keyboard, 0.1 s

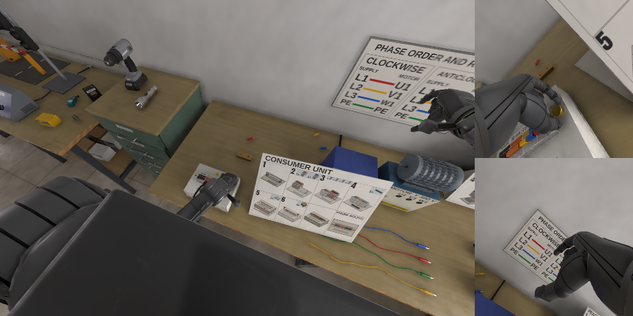R 453 310 320, 17 89 43, 33 -46 82, 42, tips 13 2 104, 13 77 105, 5 37 63, -8 34 56, -18 33 50. L -25 695 285, 0 100 1, -38 1 -93, 11, tips 7 -23 104, 20 -54 105, 6 -38 58, -8 -35 52, -18 -34 47. Base. Head 22 58. Camera 1552, 0 85 53, 100 0 0

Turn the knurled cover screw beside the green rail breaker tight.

R> x1 L> x1 thumb 0 -3 0 index 0 3 0
